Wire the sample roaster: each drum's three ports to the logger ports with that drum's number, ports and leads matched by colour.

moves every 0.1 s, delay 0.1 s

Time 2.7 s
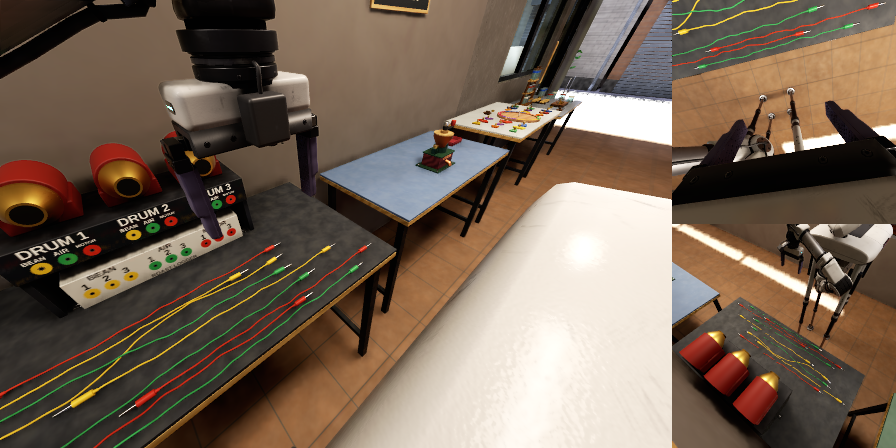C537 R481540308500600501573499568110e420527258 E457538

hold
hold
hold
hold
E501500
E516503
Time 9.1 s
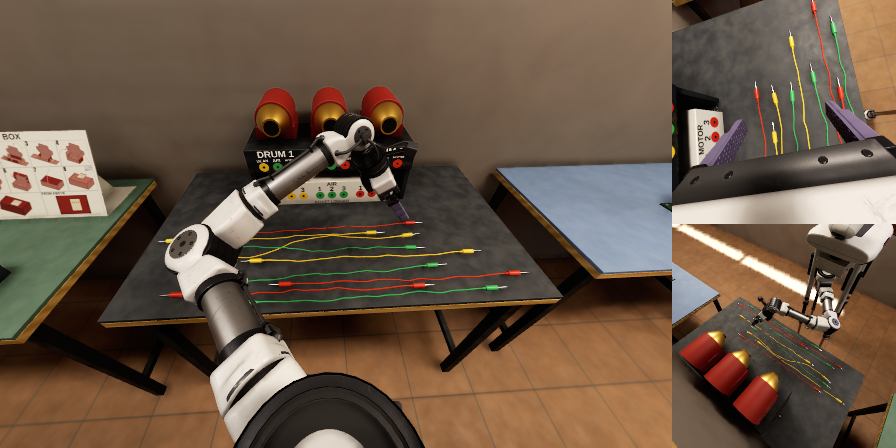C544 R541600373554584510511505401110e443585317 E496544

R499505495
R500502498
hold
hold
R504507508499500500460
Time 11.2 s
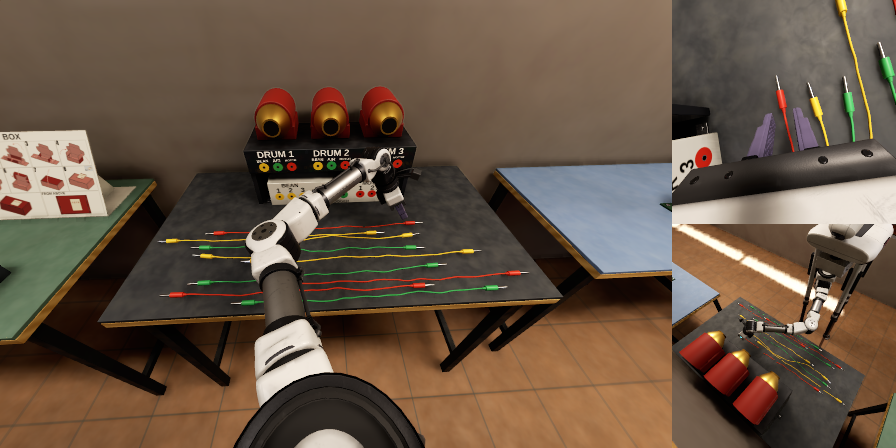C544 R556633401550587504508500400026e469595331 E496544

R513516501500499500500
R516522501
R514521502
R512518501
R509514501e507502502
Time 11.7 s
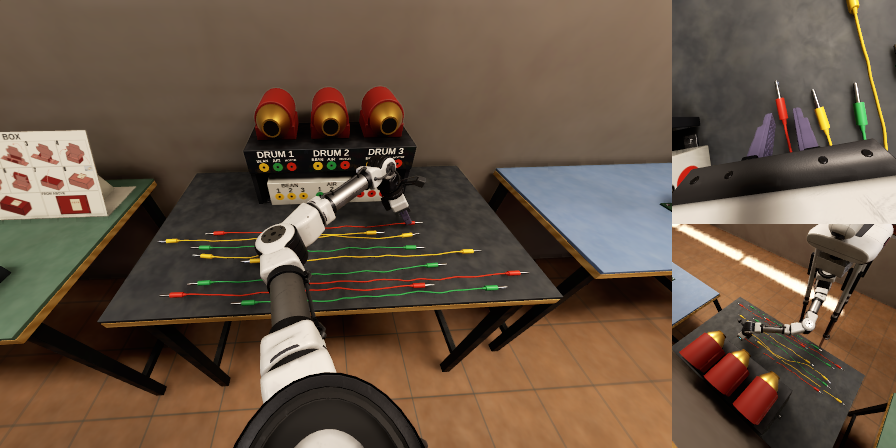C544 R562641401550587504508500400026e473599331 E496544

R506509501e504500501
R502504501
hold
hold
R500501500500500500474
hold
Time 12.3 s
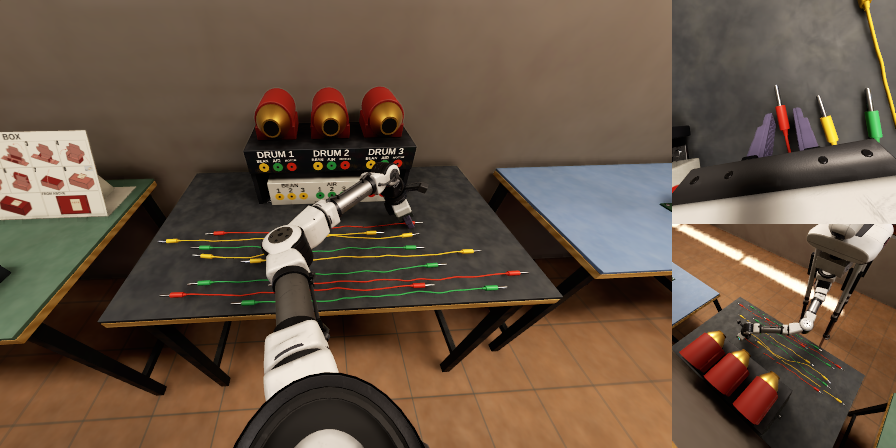C544 R565645402550587504508500400026e476600332 E496544

hold
hold
hold
hold
R499499500
R496489500500497500500
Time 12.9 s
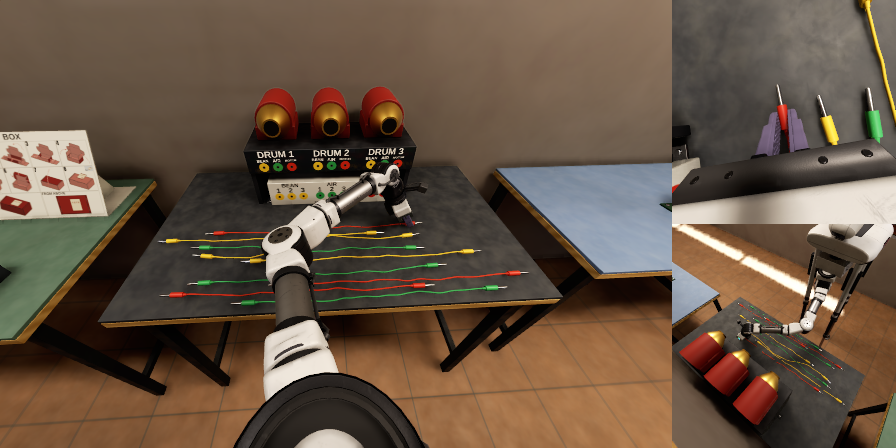C544 R565645402550587504509500400012e476600332 E496544

R492478500500493500500
R490469501500488500500
R491466501499484500500
R492466502500481501500e485479498
R492469502500480501500e485478497
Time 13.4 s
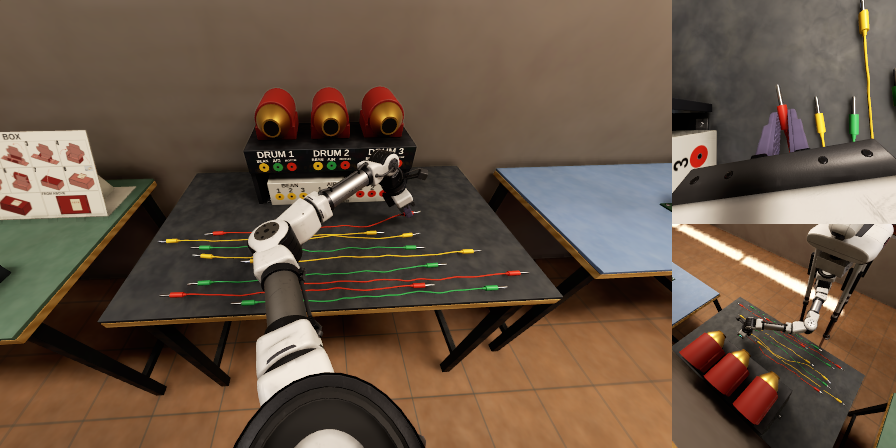C544 R561632402548587513527499404012e470595331 E496544

R489473501500480500500e486481497
R486478501500480500500
R482483500500480500500
R478488499500480500500
R474492498499480500500
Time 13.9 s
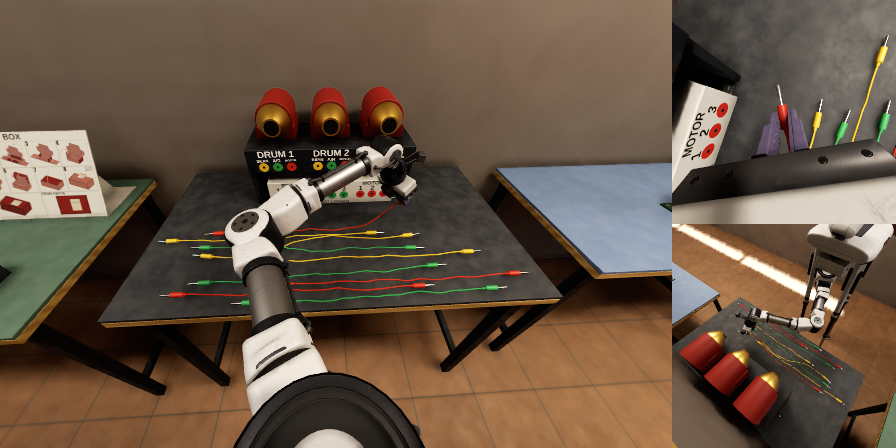C544 R553620402540587530560500420012e462586329 E496544

R471496498499480501500e479491489
R469500497500480501500e478492490
R468503497500480501500
R468506498500480500500
R470508499500480500500
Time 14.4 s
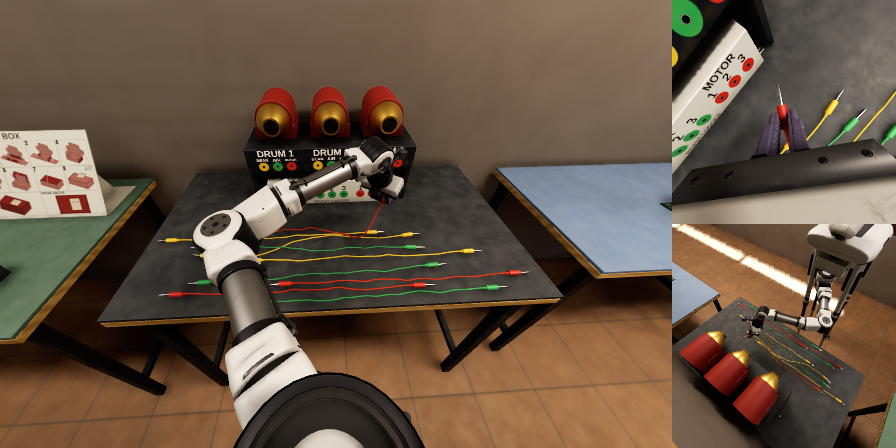C544 R538618401527587542584500446012e452582323 E496544

R474511500500480501500
R478514503500479501500e496500497
R483519506500479500500e499502499
R487523508500480500500
R492527510500481501500
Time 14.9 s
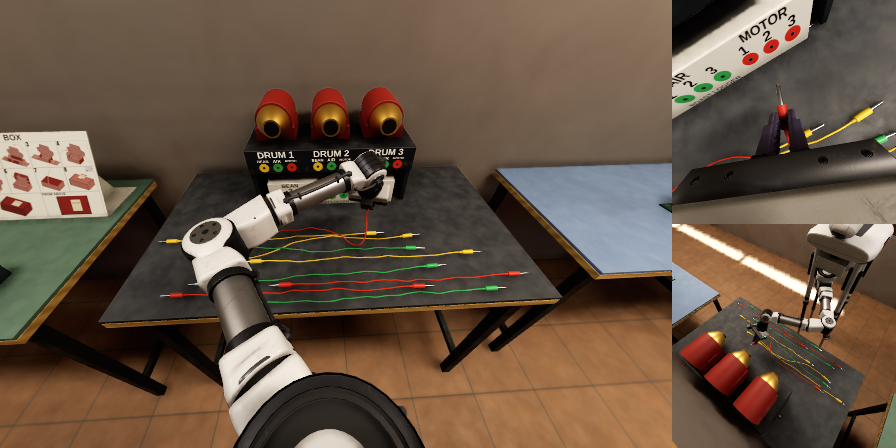C544 R526627402510587549598500480012e447584320 E496544

R496527512500482501500
R498521515500486500500
R498514516500491500500
R498507515500495500500
R500503512e508499505
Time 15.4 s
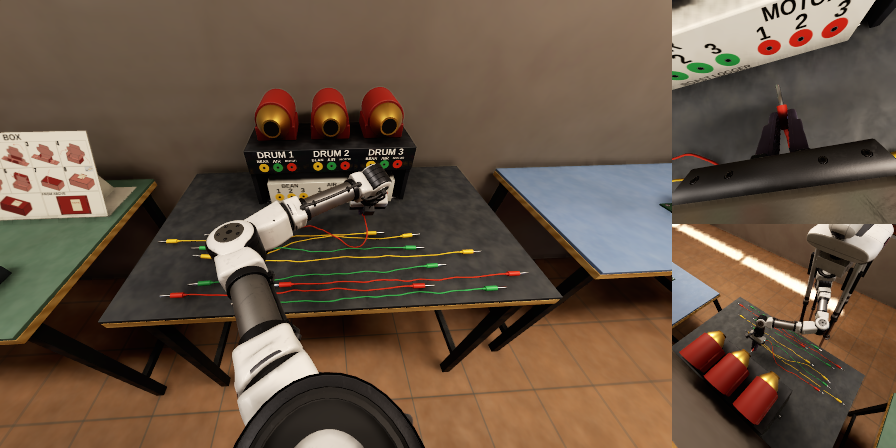C544 R524638409497587549600500505012e454589324 E496544

R500500509e504495503
R500499506e504497503
R500499504
R500500503
hold
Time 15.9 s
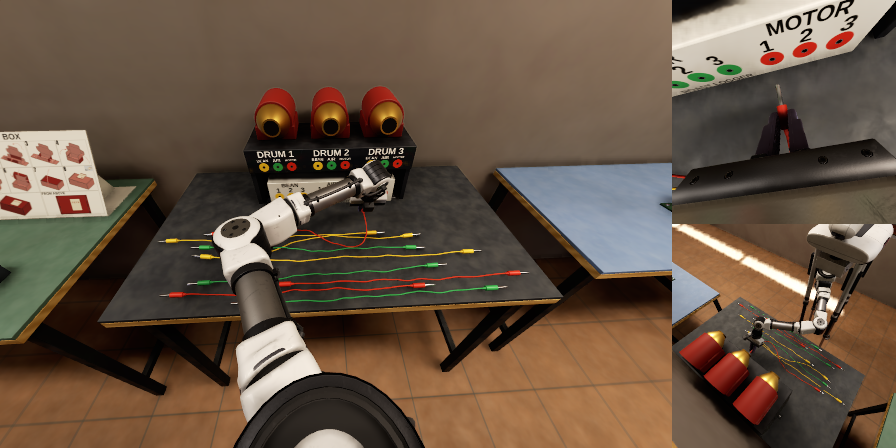C544 R524637413497587549600500506012e457588326 E496544

hold
hold
R500498510501500500500
R500496519
R500497517
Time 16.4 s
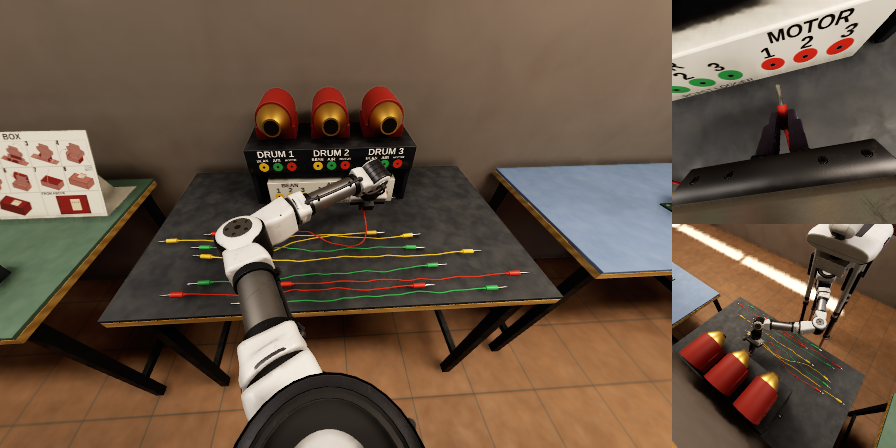C544 R524637416497587550600500506012e457588326 E496544

R500499511
R499499508
R499499509
R500500510
R500500512
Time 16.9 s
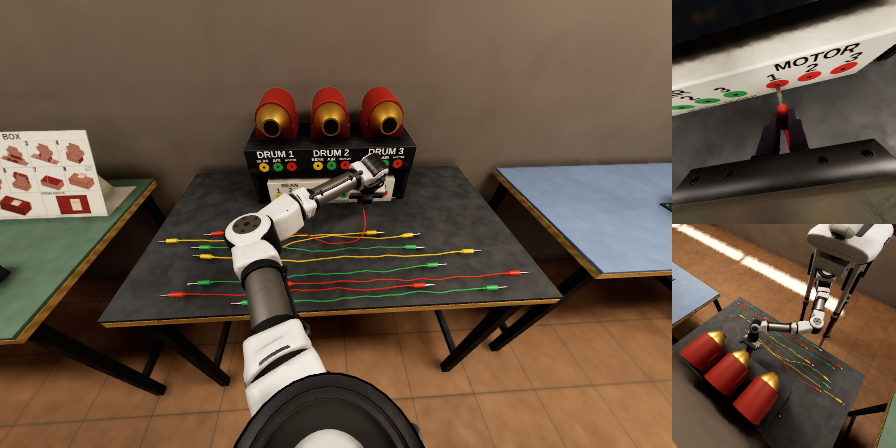C544 R523636422497587550600500506012e461588328 E496544

R500500514e509497504
R500500516e511497505
R500500518e512498505
R499499519e512500505
R500499517e508498503
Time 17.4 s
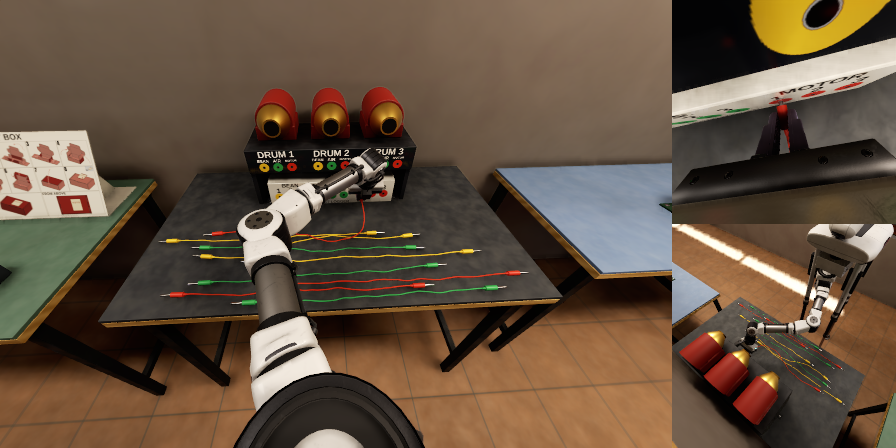C544 R523637429496587548600501507012e466588331 E496544

R500499510
R500499505
R500499500
hold
R501499500
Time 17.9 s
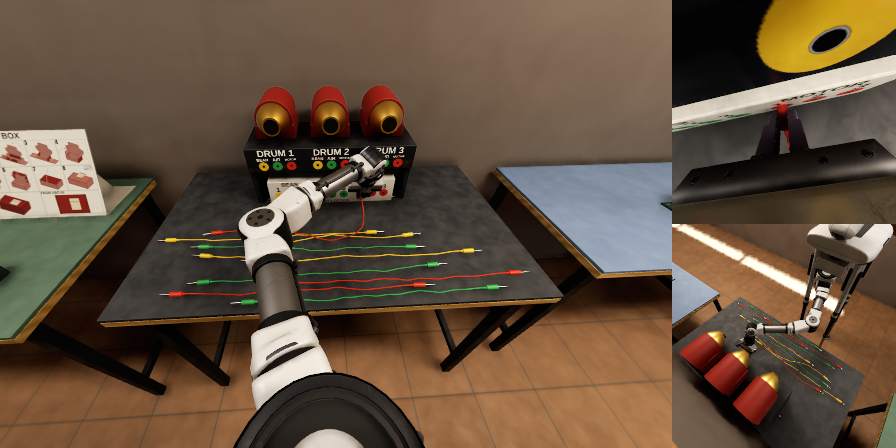C544 R523636429497587549600500506012e467586331 E496544

hold
hold
R501499500501500500515
hold
hold
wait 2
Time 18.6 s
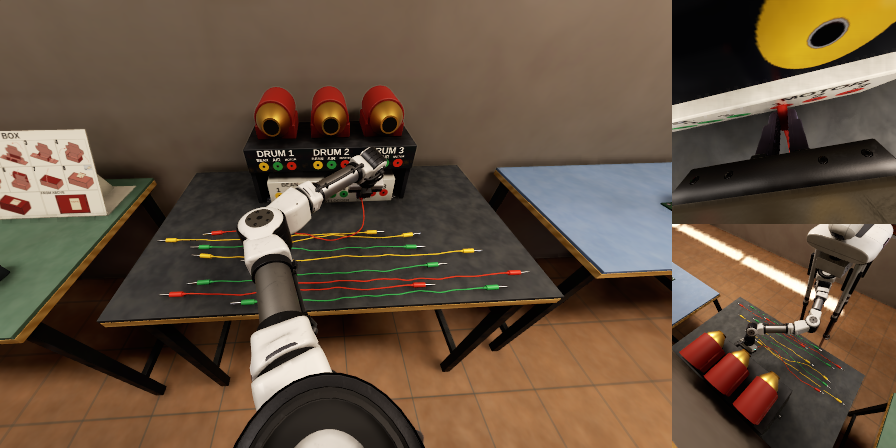C544 R523636429496586550600500506018e467586331 E496544

hold
R499496496500502500500
R500489490500505500500
R501484485500509500500
R502485483499513500500
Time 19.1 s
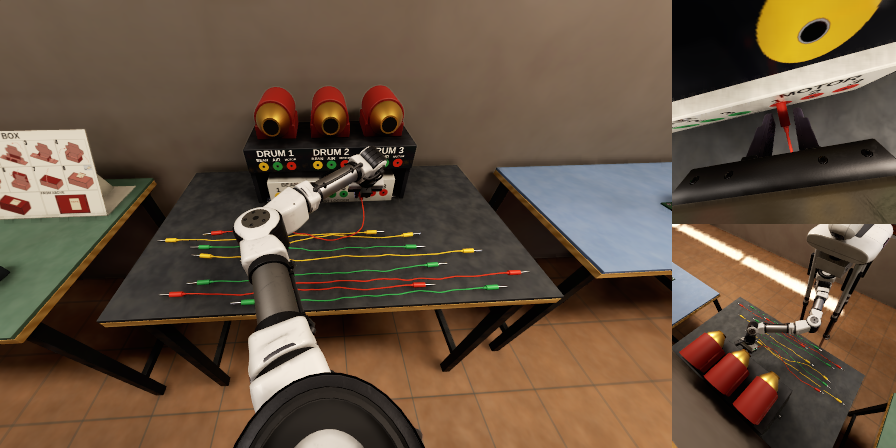C544 R523633427498586551600500503027e464586330 E496544

R502488482499517500500
R502490482500518499500e480498490
R502492483500519499500e480497489
R502492483500519500500e483499490
R501494483499519500500e485504490
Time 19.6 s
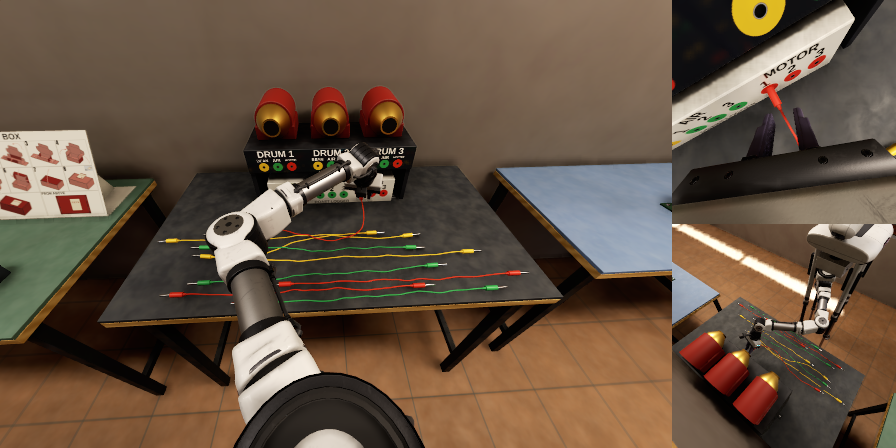C544 R524628418513586549597500475027e454585325 E496544

R501494483499519499500e486502491
R500496483500519499500e485502490
R499496483500518500500e487504491
R499496483500518500500
R498499482500519500500
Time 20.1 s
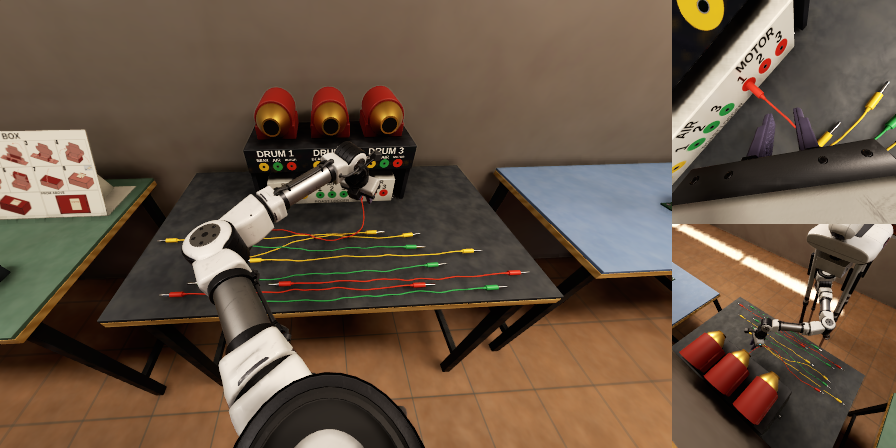C544 R525624409528586542583500444027e447586320 E496544

R497501482499519500500
R495502483499519499500
R495502483500519499500e491507491
R494504483500519500500e491505491
R495505482500519500500
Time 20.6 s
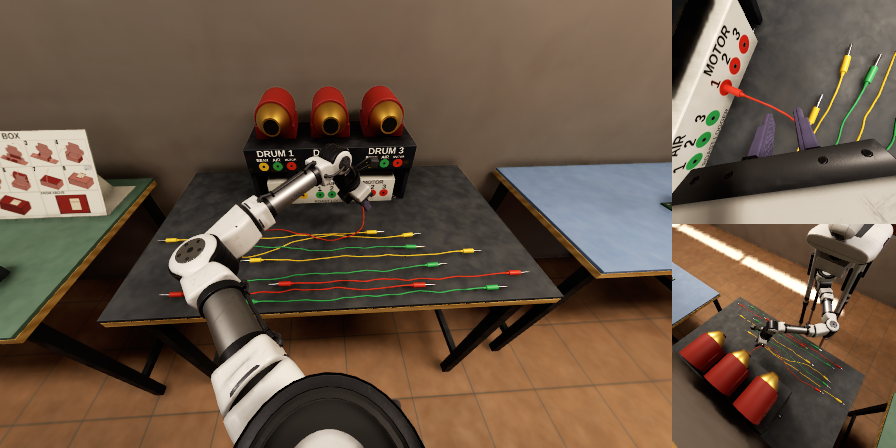C544 R523625400541586530559500419027e441590315 E496544

R494506483499518500500
R495505485499518500500
R497506486500519500500
R499508487500519500500
R500509490500518500500e503504502
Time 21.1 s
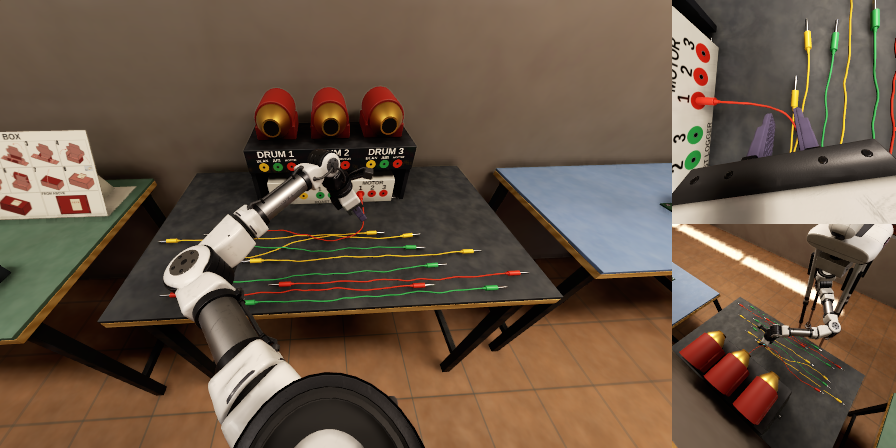C544 R520628392548587514529500404027e439595312 E496544

R502509493500515500500e505502504
R503508496500512500500e506502505
R504506499500508500500
R502504500500504500500
hold
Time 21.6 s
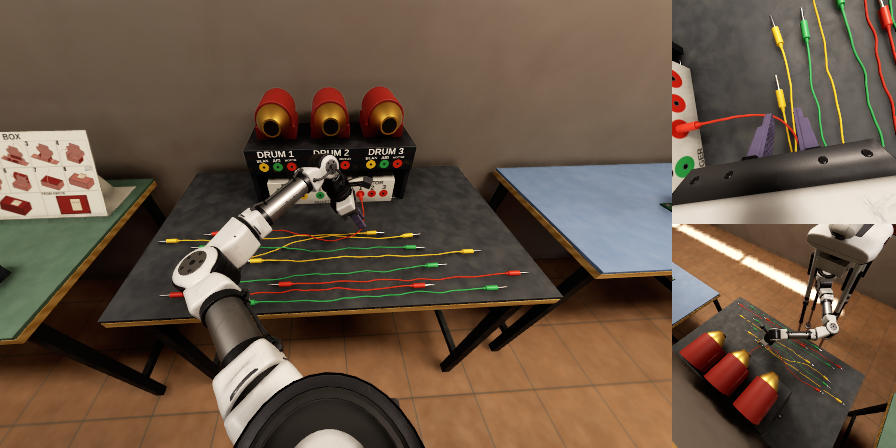C544 R521632389550587502505500400027e442597314 E496544

hold
R500500500500500500500
hold
hold
R506508501500499500500
R512516503500498500500
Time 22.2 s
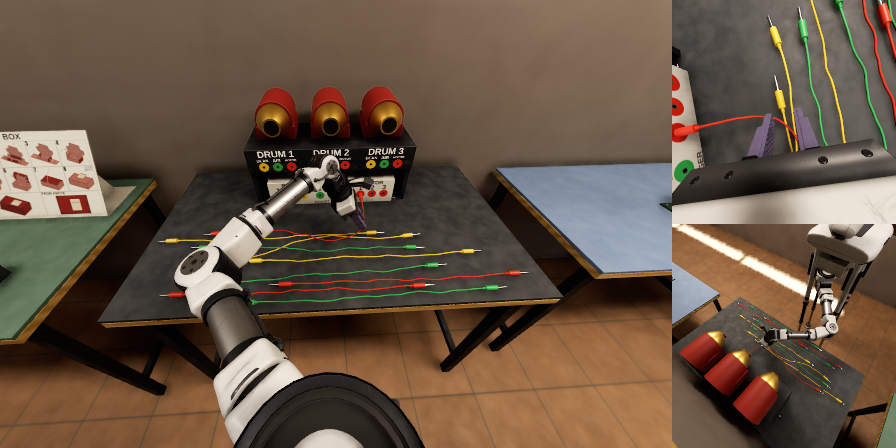C544 R522633389550587502504500400027e442597314 E496544

R516521503499498500500
R515521502
R512519501500499500500
R509515501
R505509501e502501501
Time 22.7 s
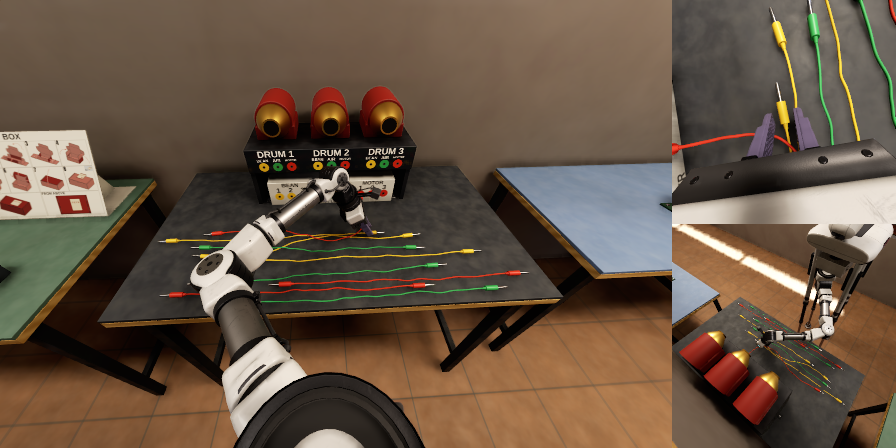C544 R529643390550587503506499400027e446602316 E496544

R502504500
R500501500
hold
hold
R501501500500500500473
hold
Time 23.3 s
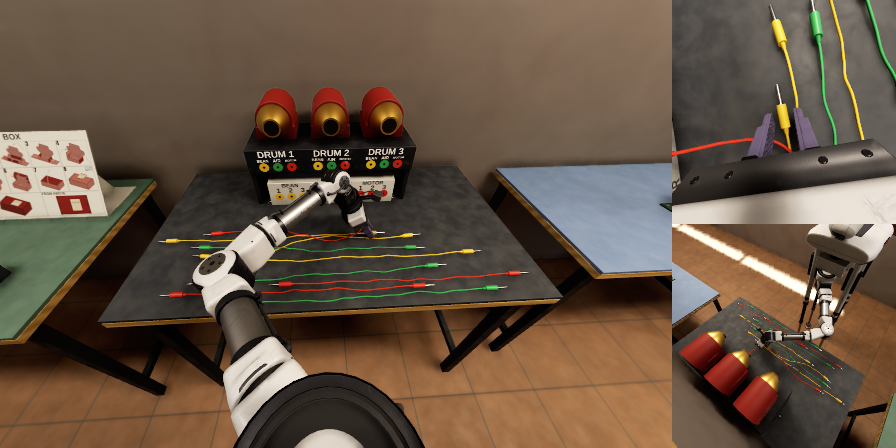C544 R529644390550587503506499400027e447602316 E496544

hold
hold
hold
hold
hold
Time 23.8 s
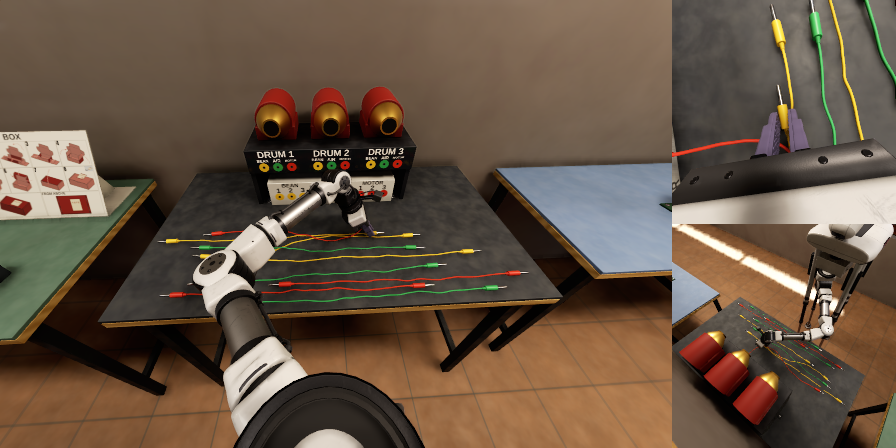C544 R530644390550587502506499400012e447602316 E496544

hold
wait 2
R495491502500498500500
R491478503500495500500
R489465506501490500500
R489458508500486500500e490477498
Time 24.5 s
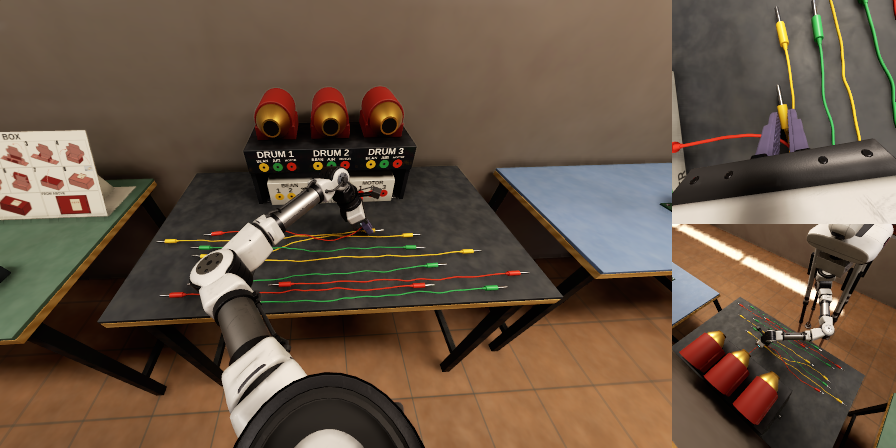C544 R528640391550587504510499400012e445601316 E496544

R486458510500483500500e489474497
R483464510500482500500
R477472509500481501500
R470480507500481501500
R464486505500481500500
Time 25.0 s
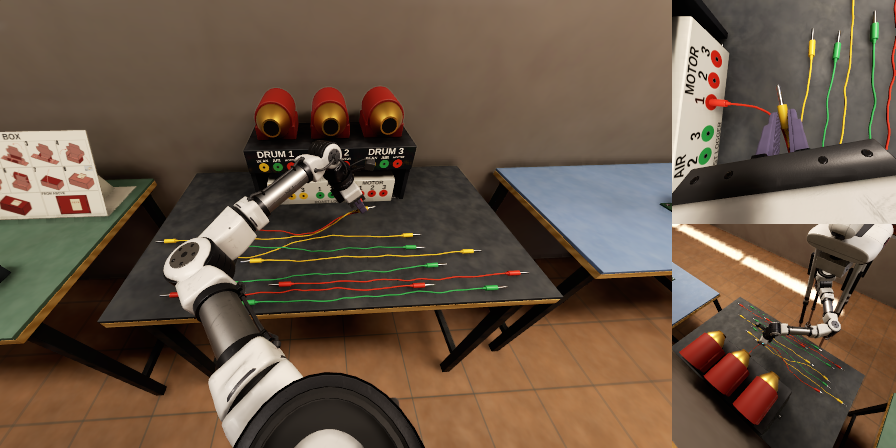C544 R520621395546587519539500408012e440590313 E496544

R459492504500481500500e479493479
R456496503500481500500e480493479
R453499503500481500500e480495477
R452500502500481500500
R451501502500481501500
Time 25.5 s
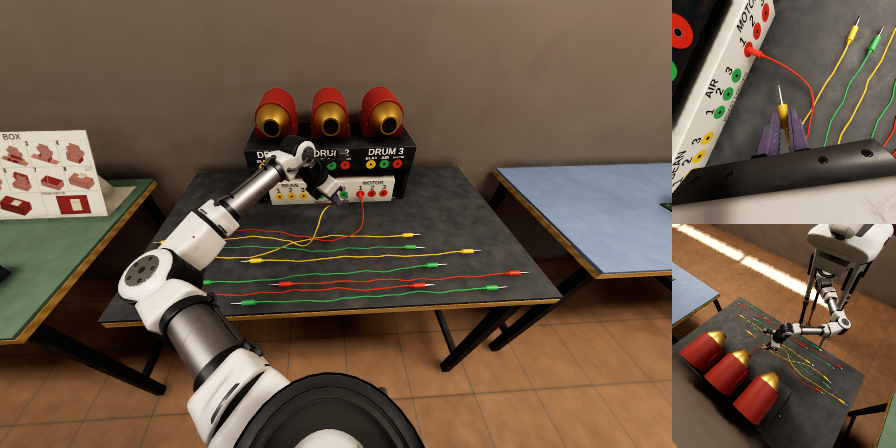C544 R498617397537587533567500426012e429587303 E496544

R452501502500481501500
R451502502500481500500e487498480
R452502502500481500500e488495481
R453503502500481501500
R456506503500481501500
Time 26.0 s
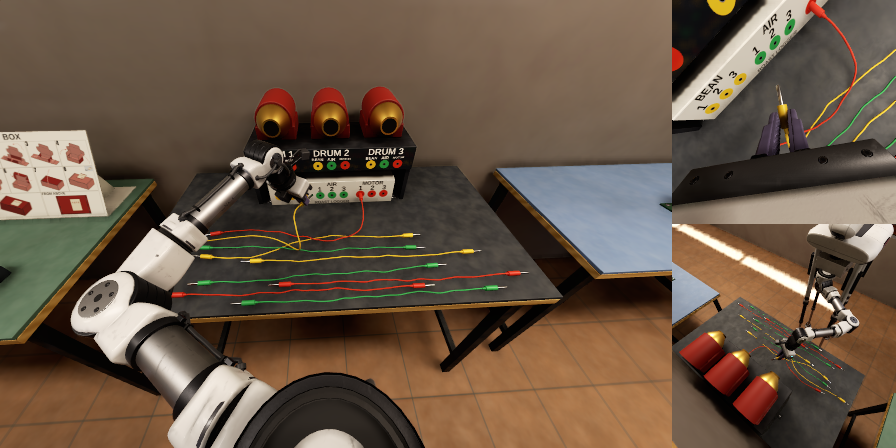C544 R473617398523587544589500453012e422586292 E496544

R458509505500481500500
R464515507500481500500e497502494
R471520509500481501500
R482527512500482501500
R491532515500484500500
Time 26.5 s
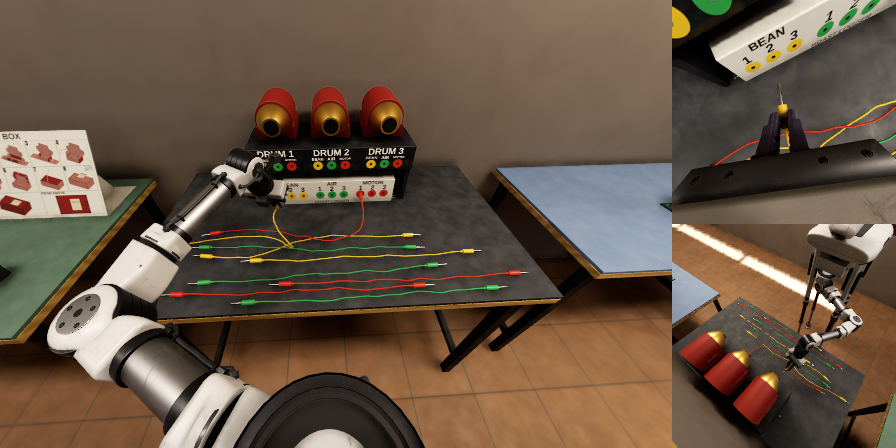C544 R453623400507587549599500486012e420587287 E496544

R497528517500487500500
R498519517500491500500
R499509515e508501513
R499503513e506497510
R499499510
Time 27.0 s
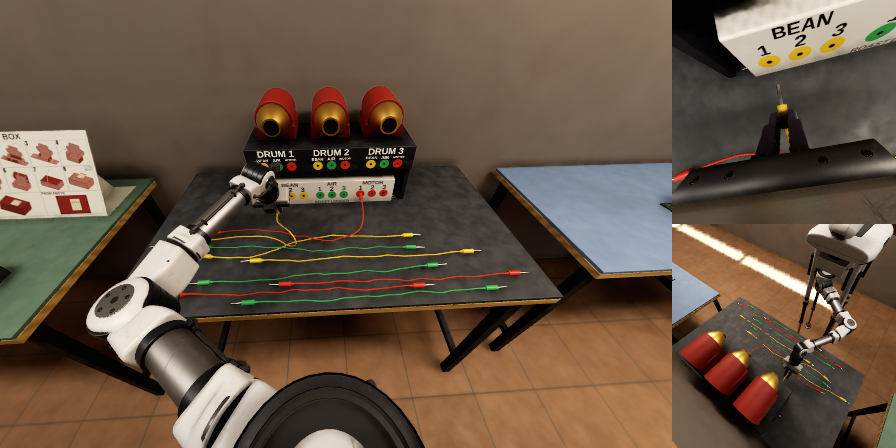C544 R450635408497587549600500506012e424592294 E496544

R500500507
R500500504
R500500502
hold
hold
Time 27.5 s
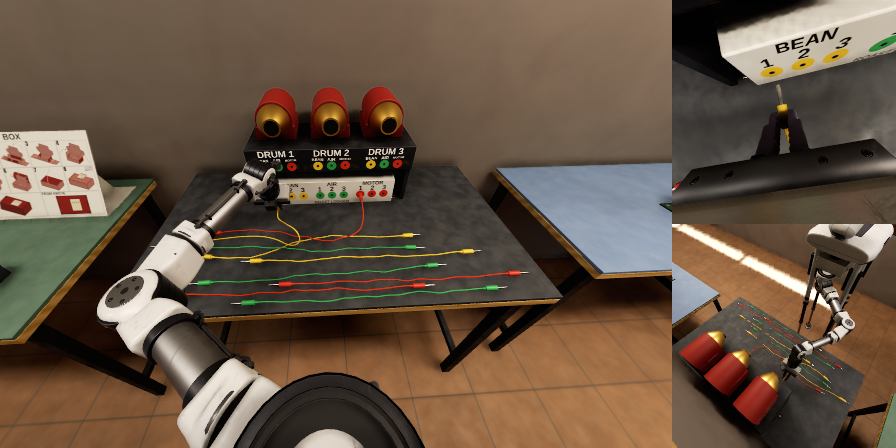C544 R449635412497587549600500506012e425591296 E496544

R498501504501499500500
R496501507
R497501508
R499500507
R499500507
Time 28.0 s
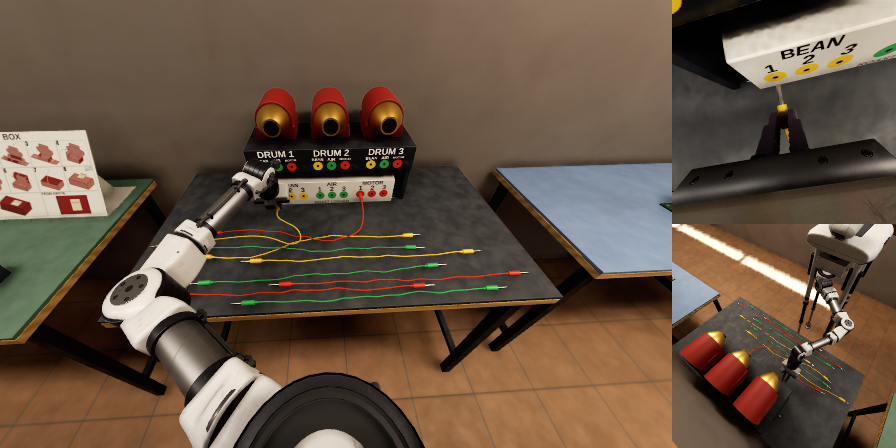C544 R448636414497587550600500507012e426591298 E496544

R499499509
R500499511
R500500512
R499500514
R499500516
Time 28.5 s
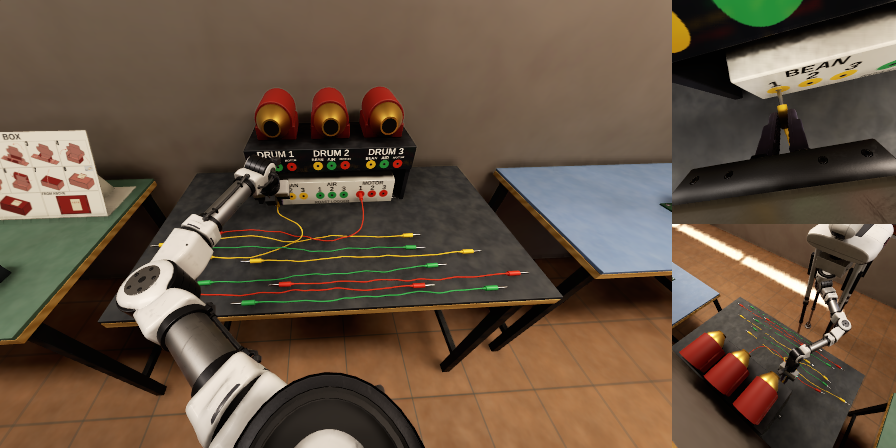C544 R448636419497587550600500507012e429591302 E496544

R499499518
R499499519e511495514
R499499517
hold
R500499506
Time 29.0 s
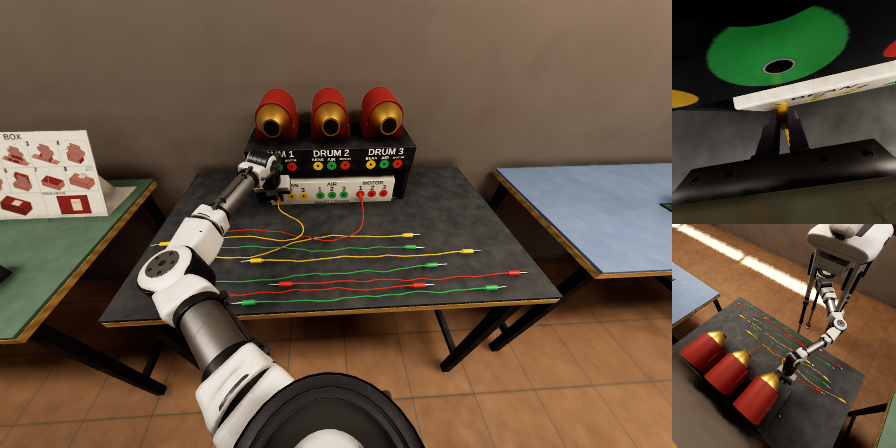C544 R448636425497588547600500507012e434589308 E496544

R500499501
R500499500
hold
hold
R501499501501500500515
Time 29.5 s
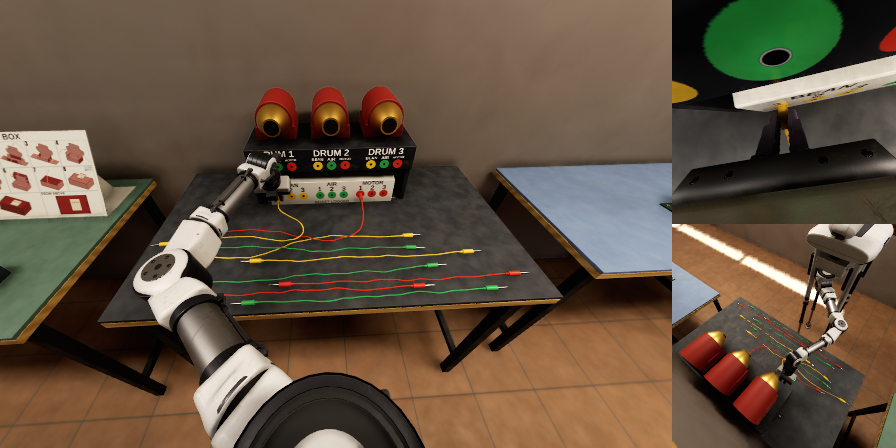C544 R448636424497587549600500507012e433590306 E496544

hold
hold
hold
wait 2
R500499498500501500500
R503491491500502500500
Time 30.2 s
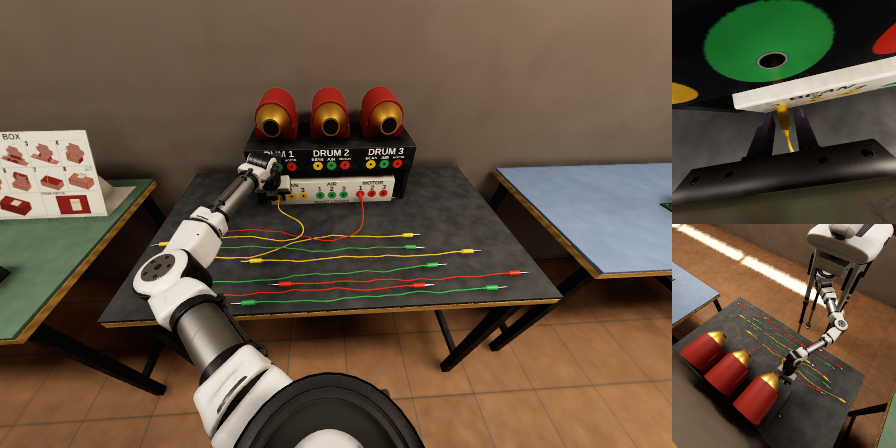C544 R448635424497587550600500507027e433590306 E496544

R508482483500505500500
R516477473500511500500
R524478466500516500500e481494475
R532483466500519500500e485495480
R538489470499520500500e490498485
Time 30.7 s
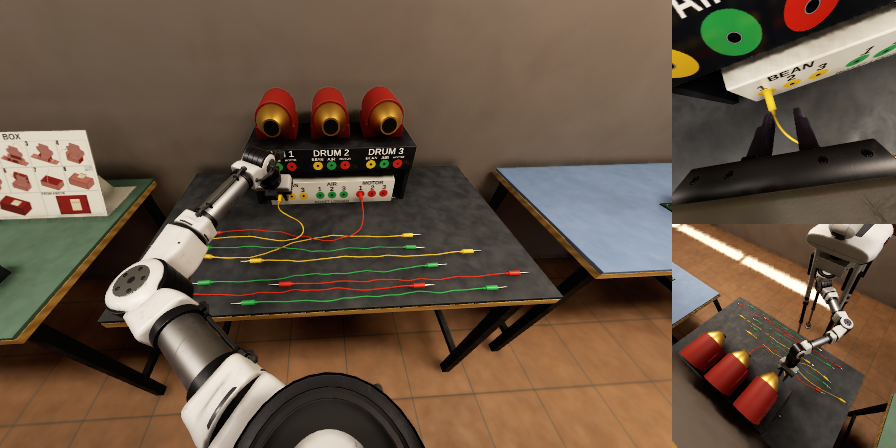C544 R454627414504586550600500492027e426588298 E496544

R543494475499520499500e496503493
R546497480499520499500e500504499
R549499484500520499500e503504504
R550501486500520500500e506503509
R551502487500520500500e508505511
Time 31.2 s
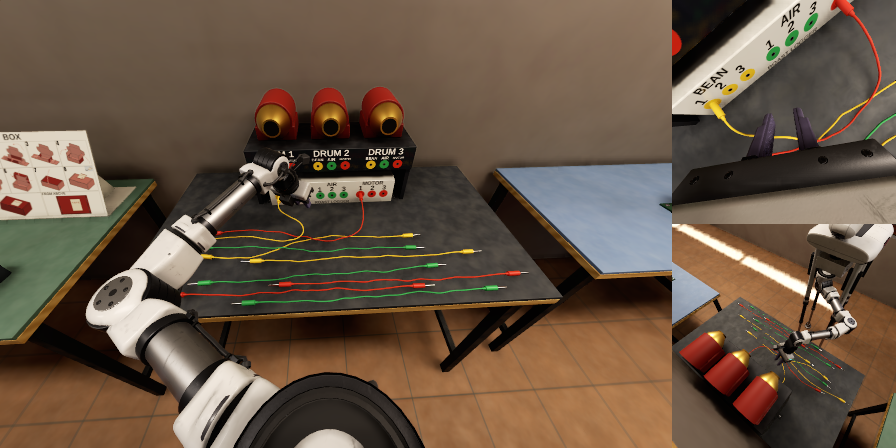C544 R476624402521587546591500458027e424588295 E496544

R552502488499520500500e511504515
R552503488499520499500e513504517
R552503488500520499500
R552503488500520500500
R551504489500520500500e519504521
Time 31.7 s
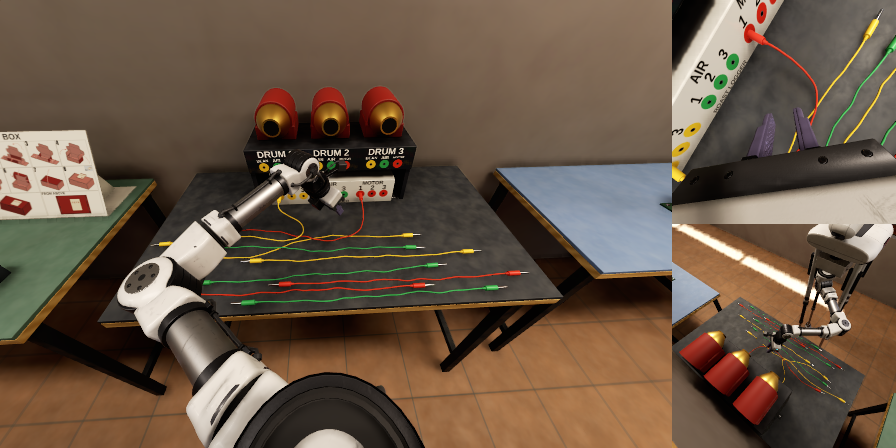C544 R503625396536587535570500429027e430591303 E496544

R551504489500520500500e520502521
R550503488500520499500e521501521
R550503488500520499500
R549504488500520500500
R547506489500519500500
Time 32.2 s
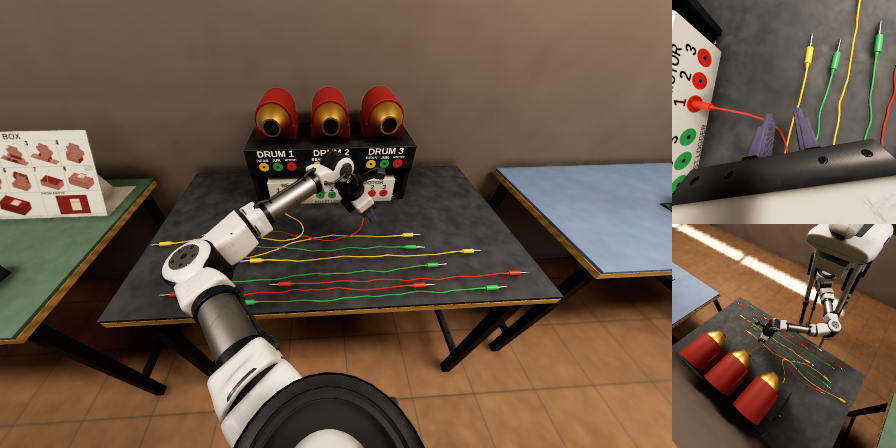C544 R530627390546587520541500409027e441592314 E496544

R544508490500518500500e527503519
R534511493500515500500
R524511496500512500500
R512509498500507499500
R505504500
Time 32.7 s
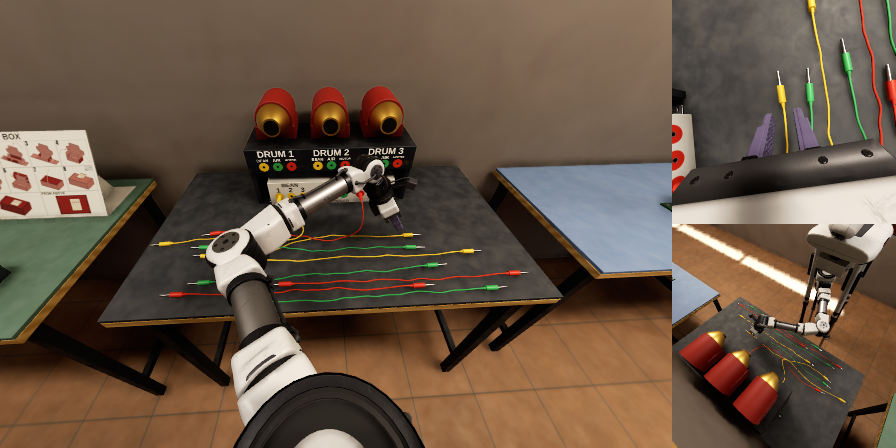C544 R550631386549587506512500401027e454594323 E496544

R500501500500500500500
R500500500
hold
hold
R504506501
R509512503
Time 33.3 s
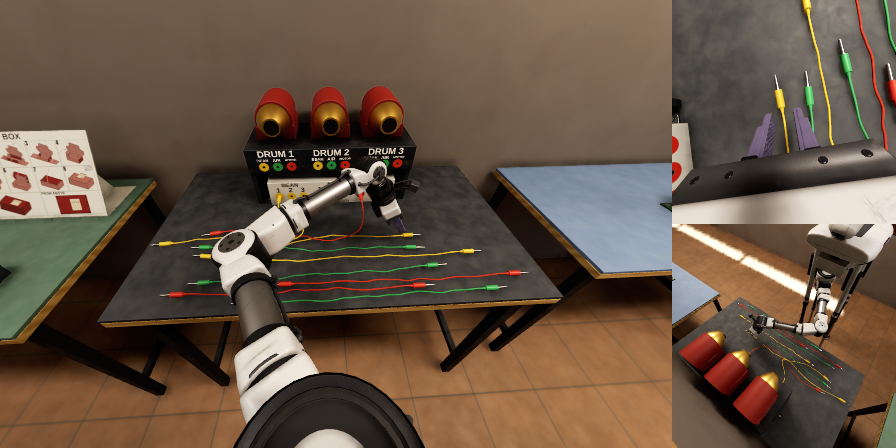C544 R551632386550587505510500400027e455595324 E496544

R513517503
R513518503
R511517502e508504503
R510516502
R508513501
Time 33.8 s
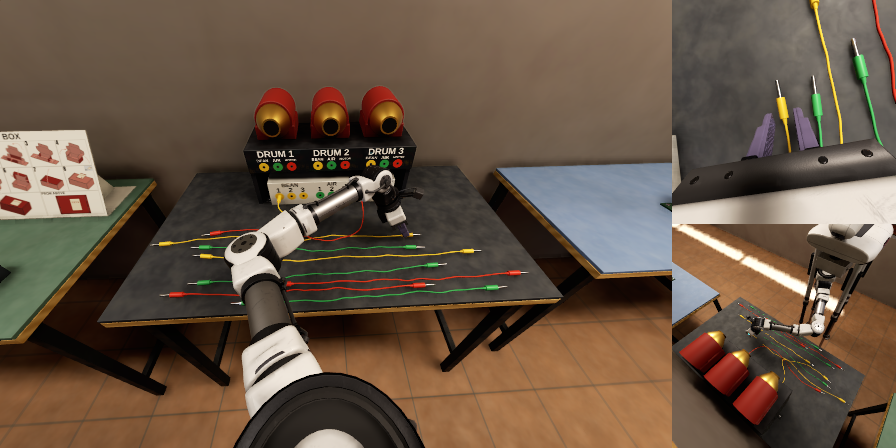C544 R557640387549587504510500400027e460599326 E496544

R506511500
R504506501
R502503500
R501501500
hold
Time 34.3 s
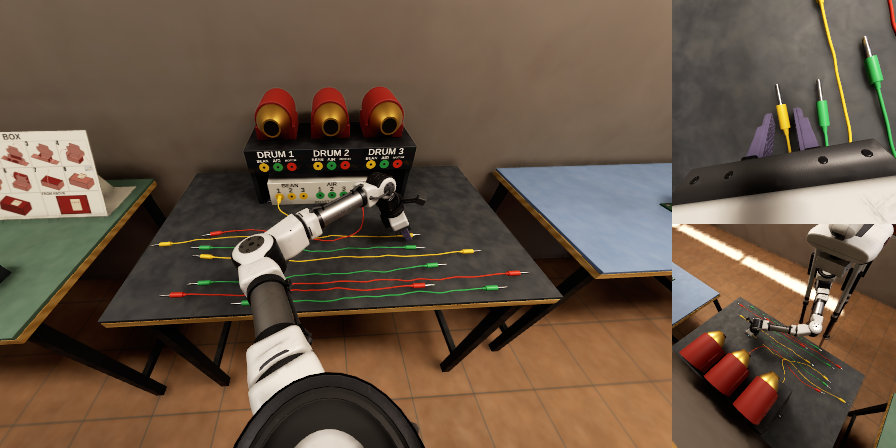C544 R560645387550587505510500400027e462601326 E496544

hold
R501501500500501500473
hold
hold
hold
hold
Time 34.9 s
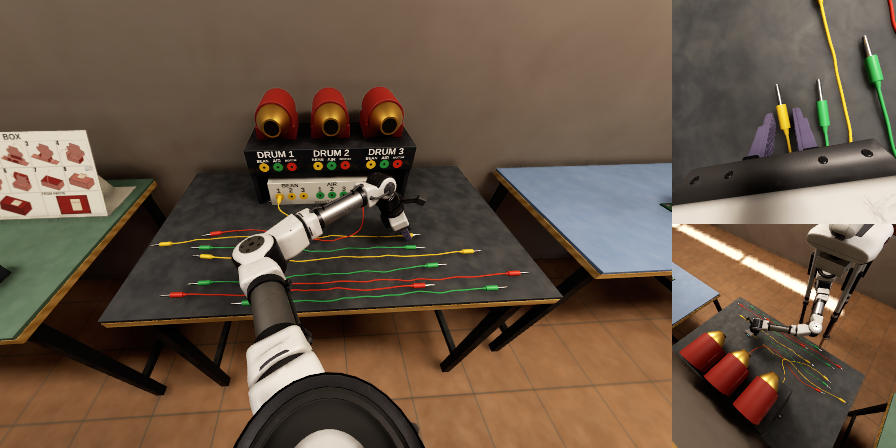C544 R560645388549587505509500400018e462601326 E496544

R500501499
hold
hold
R498495501499499500500
R493484502499497500500
R490470508500493500500
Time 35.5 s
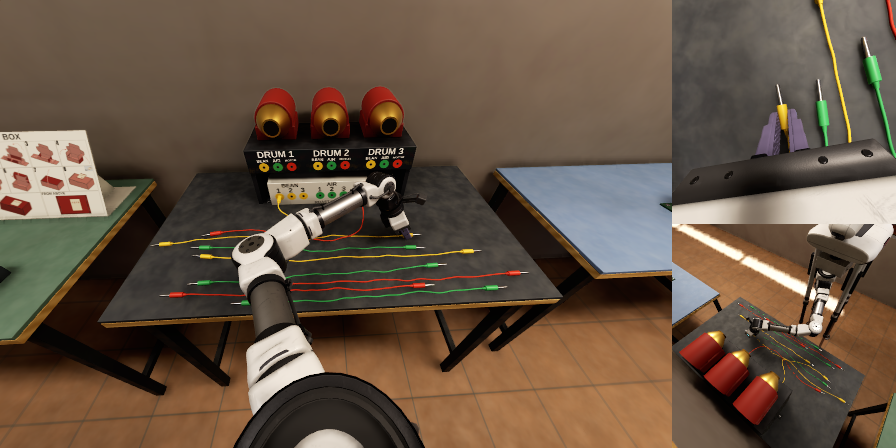C544 R559644388550587504510499401012e462601326 E496544

R489460513500489500500e492475501
R486457517500485500500
R480459518500483500500
R472467516500481501500
R464476513500481501500
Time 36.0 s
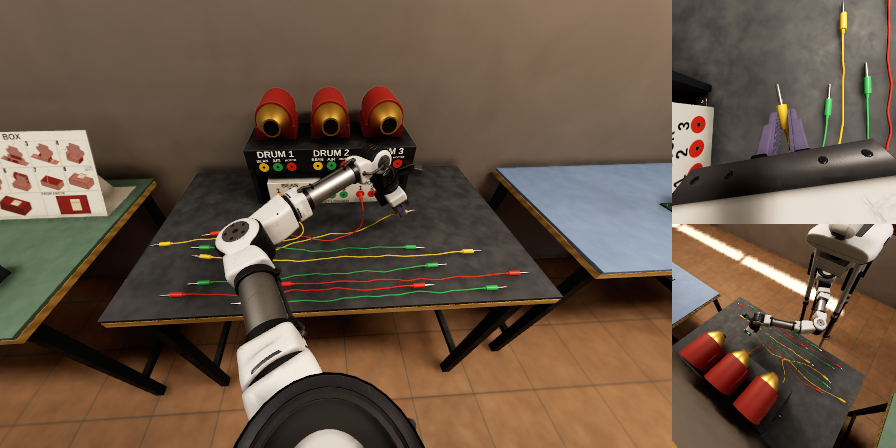C544 R551624395547587516533499406012e458590326 E496544

R456484510500481500500e473490484
R450491507500481500500e468492479
R446496504500480500500e468495477
R445499503500481501500e469499475
R444500502500482500500e471499474
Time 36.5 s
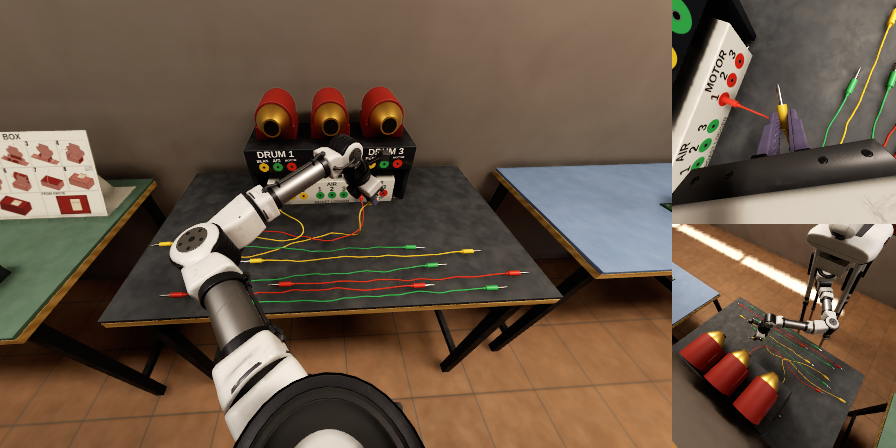C544 R526618399539587531564499423012e444585317 E496544

R443502502500482500500e472499473
R443501502500481501500e475498474
R443501501500481501500e478500475
R443500501500482501500e479498474
R442502501500482500500e482500476
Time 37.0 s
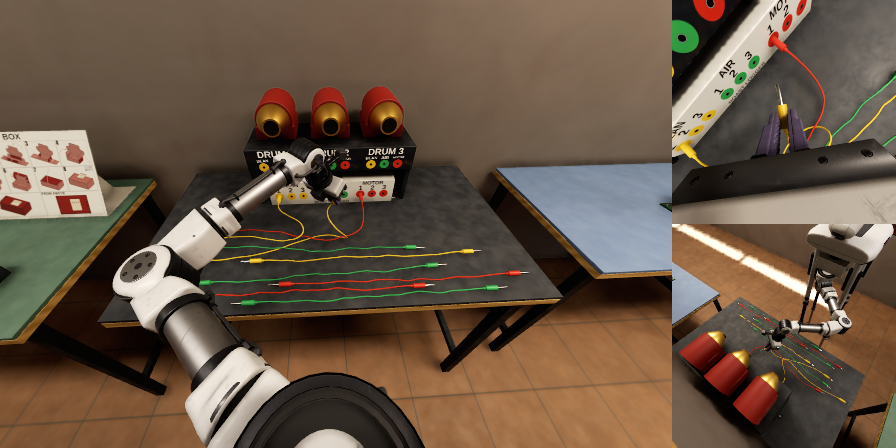C544 R496618399526587543586500448012e430584304 E496544

R443504503500481500500e484499477
R445506503500481500500e487501480
R450510505500481501500e491502485
R455516506500480501500e494503490
R466524510500481500500
